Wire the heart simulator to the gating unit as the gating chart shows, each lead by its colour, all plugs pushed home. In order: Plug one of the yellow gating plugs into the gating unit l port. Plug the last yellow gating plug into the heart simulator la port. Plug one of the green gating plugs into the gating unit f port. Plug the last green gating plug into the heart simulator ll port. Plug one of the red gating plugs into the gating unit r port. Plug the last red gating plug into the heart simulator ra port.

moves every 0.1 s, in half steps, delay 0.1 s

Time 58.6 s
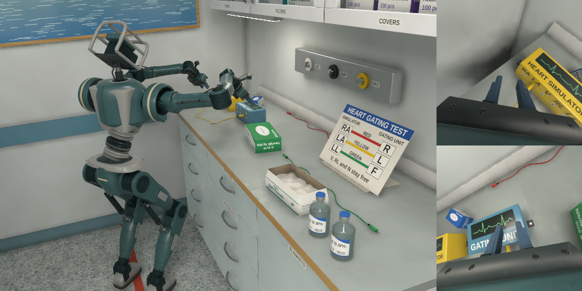C524 R535653740558574534526523406028e495619647 L469656842535571561587500450031e375622801

L491500510499484498500
hold
L498500501500498500500
hold
hold
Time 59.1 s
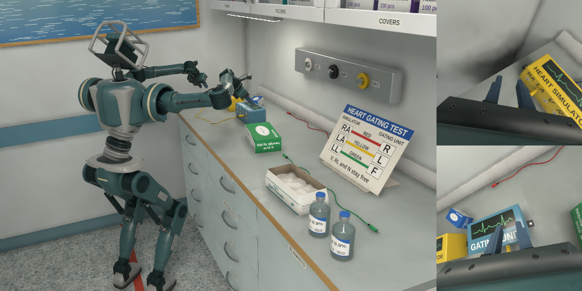C524 R535653740558574534526523406028e495619647 L468656843531571564590499457031e376621800

hold
B499499500
B498497499
B496494498
B495492498
B494490498
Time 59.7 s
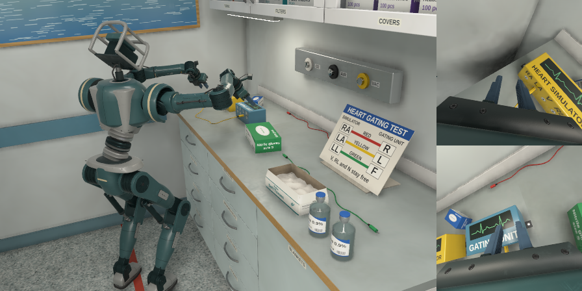C524 R536653737558574534526523406028e496619644 L470656841532571563590499456031e377621798

B493488497
B491485496
B489483496
B488481495
B487479495
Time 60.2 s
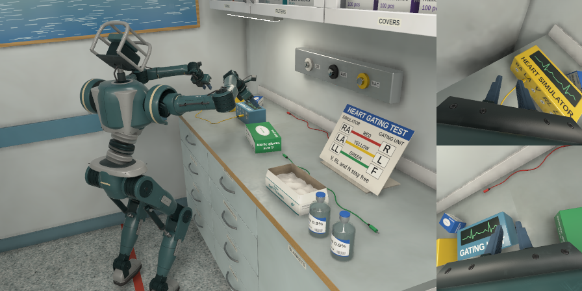C524 R542653725558574533524523406028e499619634 L477656830533571563589499455031e383621790

B486477494
B484476494
B483474493
B482472493
B481470493
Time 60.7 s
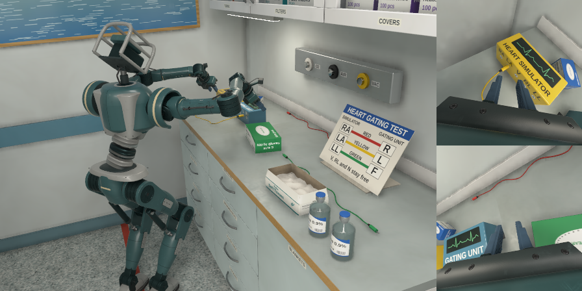C524 R548653709559574532522523405028e505619617 L486656815534571562588499453031e392621776

B480469492
B479467491
B478466491
B477464491
B477463491
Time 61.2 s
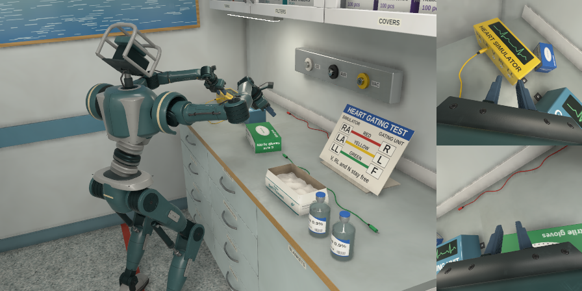C524 R559653683560574530519523405028e511619595 L500656791536571561587499450031e404621757

B476462491
B475462490
B474461490
B474460490
B474459490
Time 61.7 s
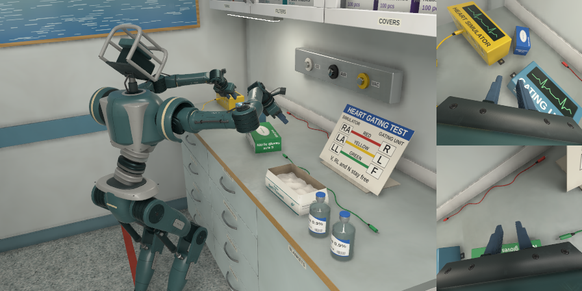C524 R568653657561574528516523404028e519619569 L513655767538570560585499447031e417621734

B474458489
B473458489
B473458489
B473458489
B473458490
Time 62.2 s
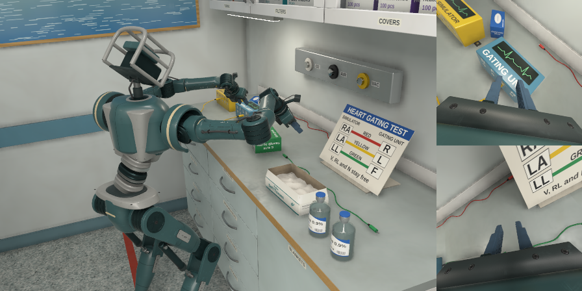C524 R579653623562574525512523403028e525619540 L529656736541571558583499444031e430621710

B473458490
B473458490
B473458489
B474459489
B474460489
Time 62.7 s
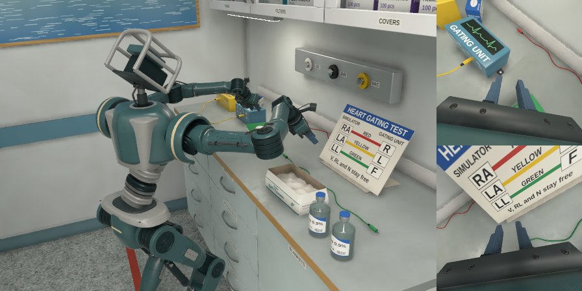C524 R587653596563574523509523403028e531619511 L540655709543570557581499441031e442621684

B475460490
B475461490
B476462491
B476463491
B477464491
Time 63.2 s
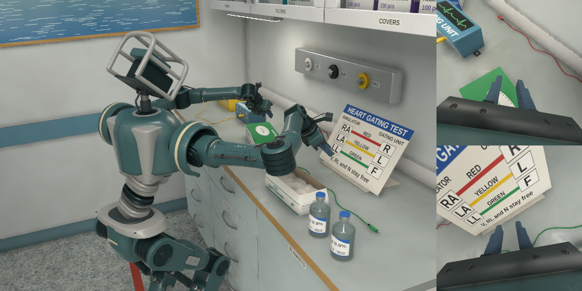C524 R594653567564574521505523403028e535619485 L551656682544570555578499438031e452621661

B478466491
B479467491
B480468492
B481470493
B482471493
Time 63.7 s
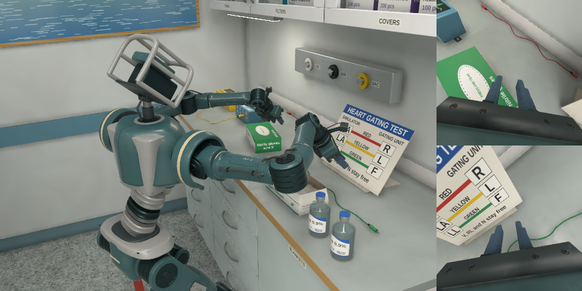C524 R600653540564574519502523403028e537619462 L561656657546570554576499435031e460621640

B483473493
B484475493
B485477494
B486479495
B488481496
